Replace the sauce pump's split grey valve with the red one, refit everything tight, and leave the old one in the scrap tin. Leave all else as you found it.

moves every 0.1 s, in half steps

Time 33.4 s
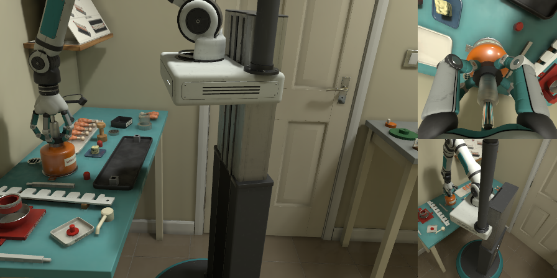C523 R374613510500600500453500412050t500467645i533489646m520527645r481526645l469490645e423461505

R505496497500396500500
R505498497501396498500
R504498499501396498500
R506496500500396500500
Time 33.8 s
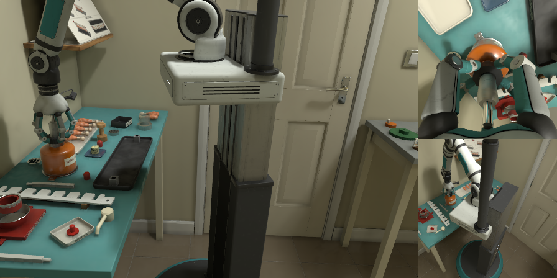C523 R374613510500600500529500404050t500467645i533489646m520527645r481526645l469490645e423461505

R506496500500396500500i463515476
R504498499500396500500
R504498499501396498500
R504496501501416498500
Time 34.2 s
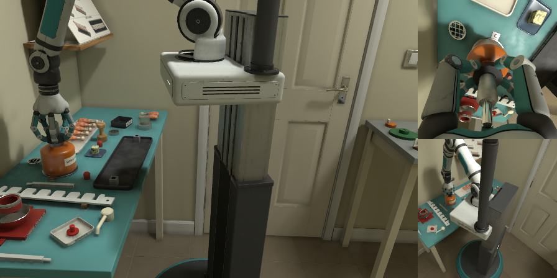C523 R374613510500600500588500453050t500467645i533489646m520527645r481526645l470490645e423461505

R504498501500456500500
hold
hold
Rt500521490i469513482m483472483r518476485l529509484
Rt500508497i487505495m493488495r507490495l512504495
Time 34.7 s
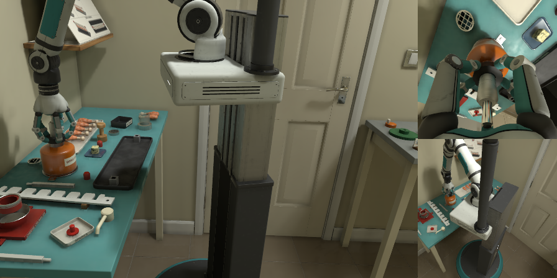C523 R375613510500600500596500471051t500466645i534488646m520528646r481527645l469490645e423461505

Rt500499500i500500501m500500501r500500501l500500501
R504498501i501500500m500501500r500501500l499500500
hold
Rt500500499i500500499m500500499r500500499l500500499
Rt500499499i501500499m502501499r499502499l499500499
Rt500498500i502500500m502502500l498500500
Ri502500500r499502500
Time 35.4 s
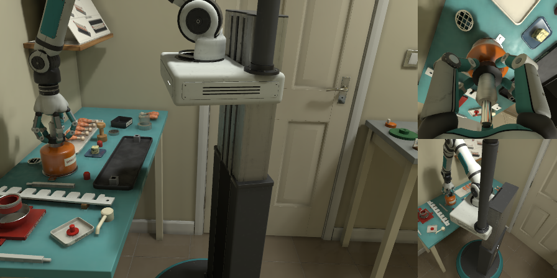C523 R375613510500600500596500471058t500462645i536488646m522530646r479529645l466489645e423461505

Ri501500500l499500500
R502498501500504500500
R502498501500538500500
R500498500500578500500
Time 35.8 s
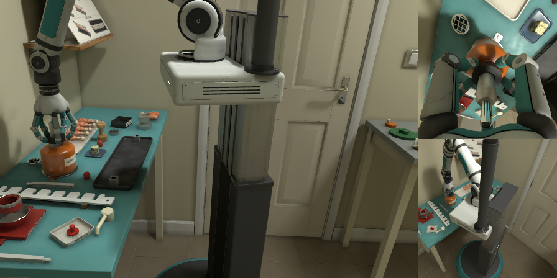C523 R375613510500600500588500452059t500462645i537488646m523531646r479530645l465489645e423461505

R500498500500598500500t500501500l501500500
R502498501500600500500l499500500
R502498501500602500500t500499500i501500500m501501500r499502500l498499500
R502498501500602500500r499502500
